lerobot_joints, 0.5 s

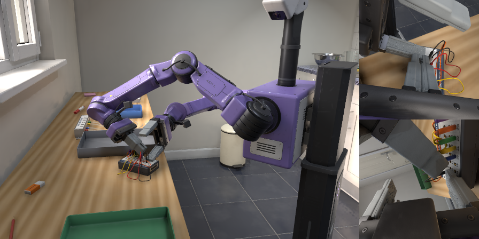R joints 83 -18 89 67 120 24 -138, 358 394 87, -16 95 -28, 0 -28 -96, 90. L joints 124 -6 -36 78 64 -139 25, 395 385 64, -81 -11 -57, -14 99 1, 4. Torso joints 571. Camera -269 1091 459, 56 -78 -29, -81 -58 0
{"right_j1.pos": 82.9, "right_j2.pos": -17.6, "right_j3.pos": 89.5, "right_j4.pos": 67.2, "right_j5.pos": 119.7, "right_j6.pos": 24.3, "right_j7.pos": -138.4, "right_grip.pos": 95, "left_j1.pos": 123.9, "left_j2.pos": -5.9, "left_j3.pos": -35.9, "left_j4.pos": 77.6, "left_j5.pos": 64.3, "left_j6.pos": -139.2, "left_j7.pos": 24.9, "left_grip.pos": 4, "t1.pos": 570.6}

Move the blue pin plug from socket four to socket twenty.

{"right_j1.pos": 82.5, "right_j2.pos": -18.7, "right_j3.pos": 88.6, "right_j4.pos": 65.3, "right_j5.pos": 119.8, "right_j6.pos": 26.0, "right_j7.pos": -138.6, "right_grip.pos": 100, "left_j1.pos": 124.0, "left_j2.pos": -5.5, "left_j3.pos": -36.0, "left_j4.pos": 77.4, "left_j5.pos": 64.2, "left_j6.pos": -139.2, "left_j7.pos": 24.9, "left_grip.pos": 21, "t1.pos": 568.9}
